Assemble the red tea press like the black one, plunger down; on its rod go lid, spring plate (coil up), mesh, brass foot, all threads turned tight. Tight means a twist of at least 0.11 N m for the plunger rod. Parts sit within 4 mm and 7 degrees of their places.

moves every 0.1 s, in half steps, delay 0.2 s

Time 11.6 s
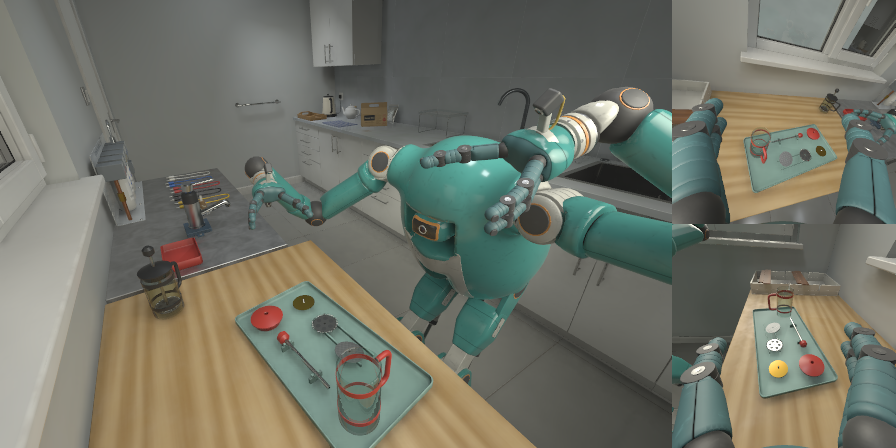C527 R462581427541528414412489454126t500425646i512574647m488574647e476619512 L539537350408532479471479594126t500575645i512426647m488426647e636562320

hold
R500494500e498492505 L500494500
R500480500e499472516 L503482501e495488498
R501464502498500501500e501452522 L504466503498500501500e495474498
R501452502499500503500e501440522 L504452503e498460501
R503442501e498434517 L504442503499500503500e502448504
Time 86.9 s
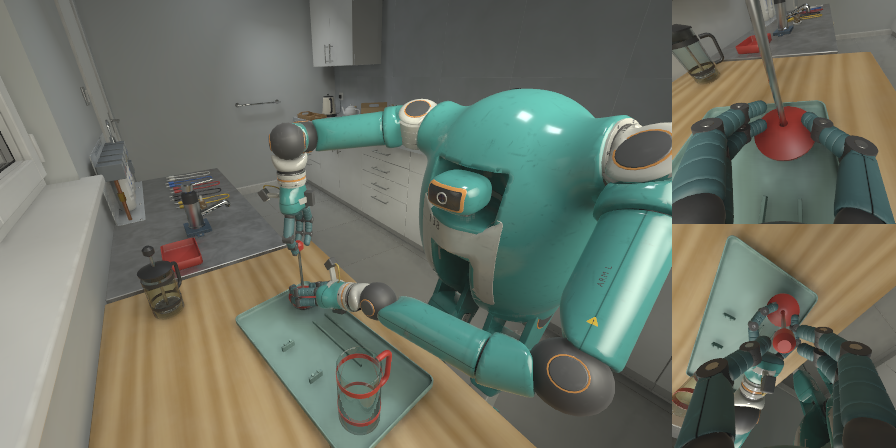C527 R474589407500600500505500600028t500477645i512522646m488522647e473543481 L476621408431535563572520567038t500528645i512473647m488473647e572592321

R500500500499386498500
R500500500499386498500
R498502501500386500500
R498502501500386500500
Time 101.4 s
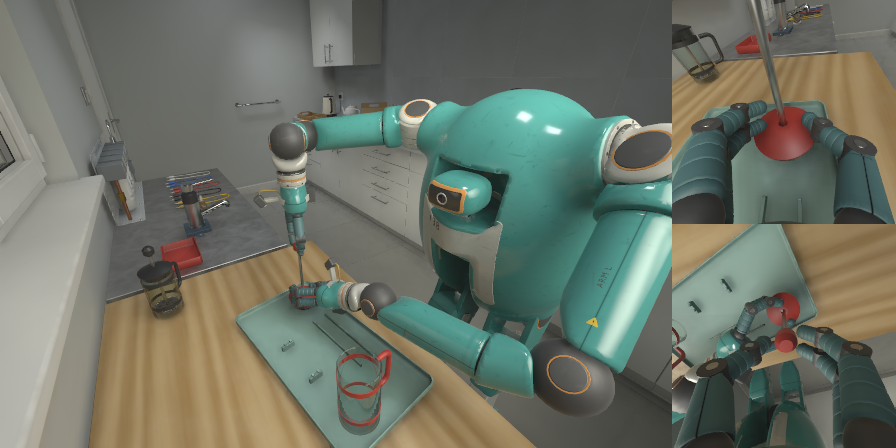C527 R474589407500600500455500589027t500477645i512522646m488522647e473542481 L476621408431535563572520567038t500528645i512473647m488473647e572593321

R500500500500388500500
R498500501500388500500
R498502501499386498500
R499502503499386498500 Lt500499501
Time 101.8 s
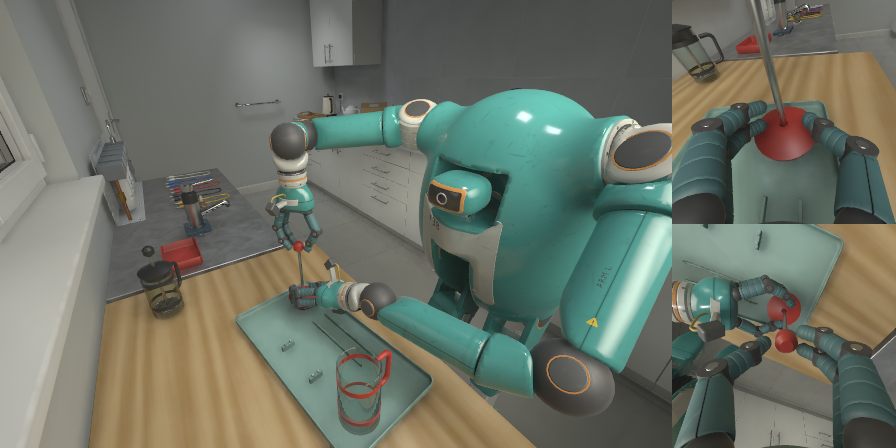C527 R474589407500600500404499527027t500477645i512522646m488522647e473542481 L476621408431535563572520567038t500528645i512473647m488473647e572593321

R497502504500388500500
R498500501500388500500
R497500499500388500500t500502500i500499500m500497500
R497502499500386500500t500505500i500496500m500495500
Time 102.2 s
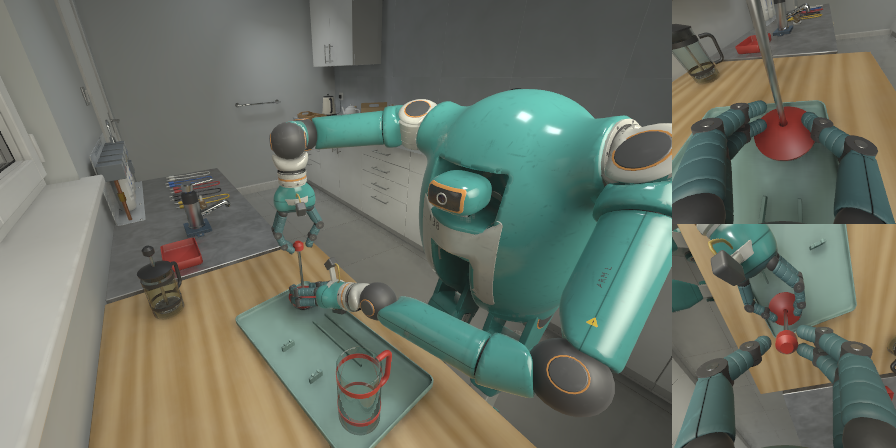C527 R474589407500600500415500447027t500477645i512522646m488522647e473542482 L476621408431535564572520567038t500528646i512473647m488473647e572593321

R496502502500390500500m500495500 Lt500499500
R498500501500424500500t500505500i500496500m500495500
R497500499500466500500t500499500i500496501m500498500
Rt500499500i500496501m500500499
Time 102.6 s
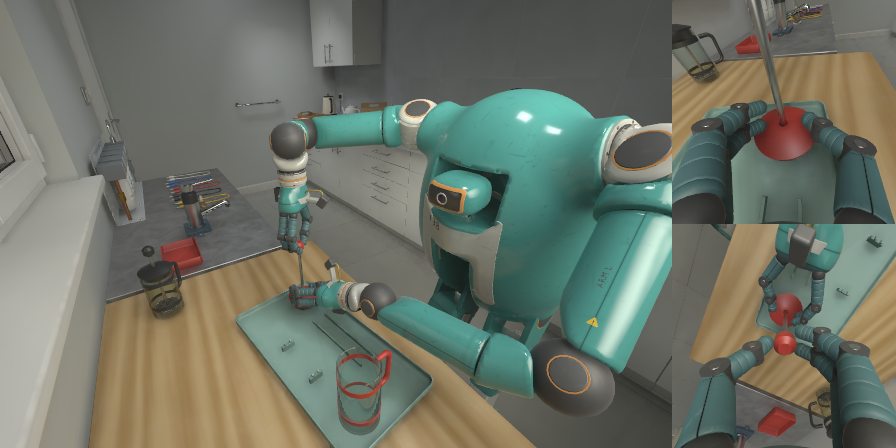C527 R474589407500600500479500402020t500481646i512519646m488518647e473541482 L476621408431535564572520567038t500528646i512473647m488473647e572593321

Ri500495500
Rt500508497i500496498m500494498
Rt500517493i500491495m500487496
Rt500522491i500487494m500484495
